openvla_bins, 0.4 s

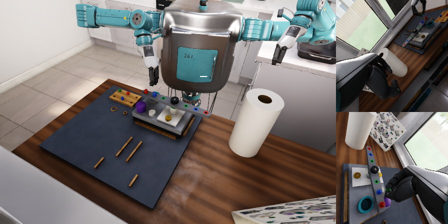R -62 -125 785, -3 73 69, 25 67 -70, 7, tips 15 35 125, 24 55 126, 6 57 125. L 418 -189 759, -2 73 69, 62 -53 58, 12, tips 17 -27 106, 18 -66 108, 7 -43 74. Base. Camera 650, 2 -73 -68

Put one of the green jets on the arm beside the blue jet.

156 157 134 129 131 129 0 128 128 128 128 128 128 128 128 128 128 128 128 128 128 128 34 128 128 128 128 128 128 128 128 128 128 128 128
